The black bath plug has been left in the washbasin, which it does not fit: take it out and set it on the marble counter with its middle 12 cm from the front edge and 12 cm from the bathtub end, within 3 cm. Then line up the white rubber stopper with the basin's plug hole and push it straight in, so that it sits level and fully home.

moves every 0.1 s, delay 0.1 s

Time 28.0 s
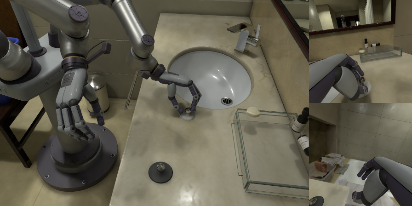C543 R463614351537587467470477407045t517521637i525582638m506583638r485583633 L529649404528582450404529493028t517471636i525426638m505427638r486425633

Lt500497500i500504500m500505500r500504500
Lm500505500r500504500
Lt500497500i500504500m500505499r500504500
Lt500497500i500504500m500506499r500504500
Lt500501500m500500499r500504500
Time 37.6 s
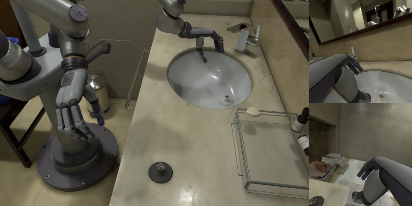C543 R463614351537587467470477407045t517521637i525582638m505583638r485583633 L562636473545586478417531453067t516491637i526407638m506407638r484407633

hold
L500500500
hold
hold
hold
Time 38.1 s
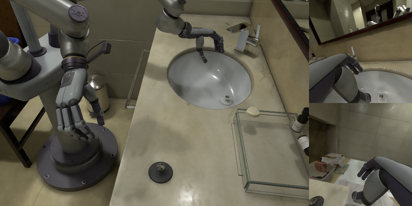C543 R463614351537587467470477407045t517521637i525582638m506583638r485583633 L563636473545586478417531453067t516491637i526407638m506407638r484407633

hold
hold
hold
hold
hold
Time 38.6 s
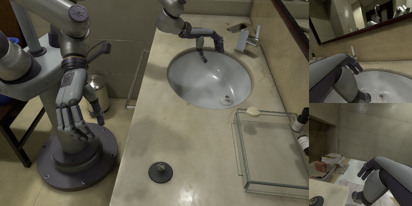C543 R463614351537587467470477407045t517521637i525582638m505583638r485583633 L562636473545586478417531453067t516491637i526407638m505407638r484407633

done
